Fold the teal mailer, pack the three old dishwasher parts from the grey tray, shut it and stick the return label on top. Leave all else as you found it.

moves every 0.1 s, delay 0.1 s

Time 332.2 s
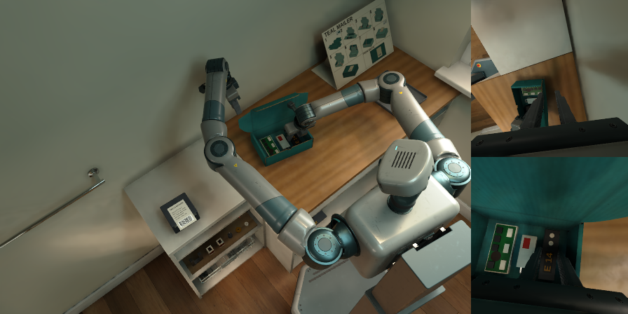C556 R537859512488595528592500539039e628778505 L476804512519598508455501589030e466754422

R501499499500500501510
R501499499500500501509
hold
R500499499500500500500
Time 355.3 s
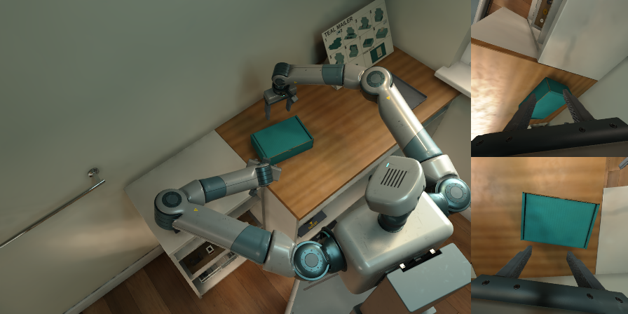C556 R521823517496599511409500460090e603742480 L498830454507575565402492520070e426757364

L450494451507470463500e485537372
L450493452507471463500
L449492452507471462500
L449492451507471461500
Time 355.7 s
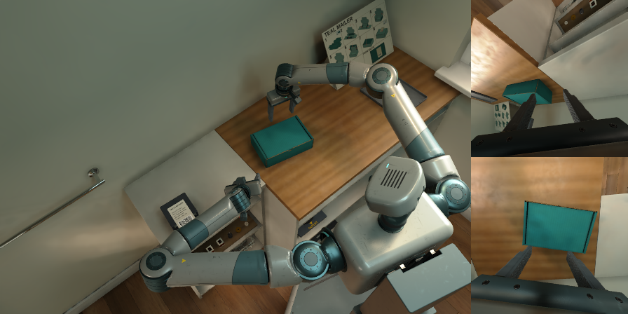C556 R523822515496599510408500460090e605741480 L481828439513566574407533487070e422769322

L449495452506473461500
L450496454505476462500
L452497458504479465500e535502423
L458497465503483470500e528492446
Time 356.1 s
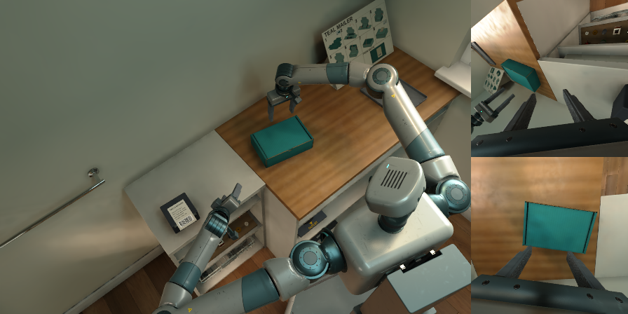C556 R523822515496599510408500460090e605741480 L465828424518555581436569467070e433774288

L465498472502487476500
L470498477501490480500
L473499479501491482500
L474499480501492482500
